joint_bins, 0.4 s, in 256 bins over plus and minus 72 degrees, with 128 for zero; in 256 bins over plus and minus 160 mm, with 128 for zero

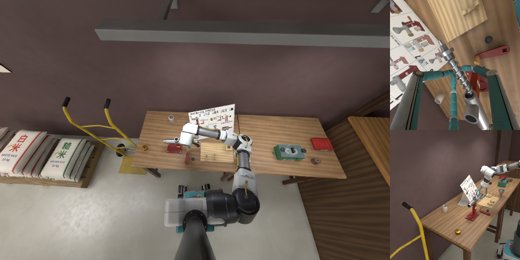R joints 65 22 -73 109 -134 102 137, 492 21 172, 38 -5 -93, -44 87 -22, 15, tips 0 -10 195, 24 11 201, -5 -2 194. Torso joints 458. Base. Camera 46 -8 1166, 48 -2 -88, -4 -100 0

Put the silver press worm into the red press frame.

129 123 127 124 127 128 129 3 128 128 128 126 132 128 126 122 127 128 128 128 128
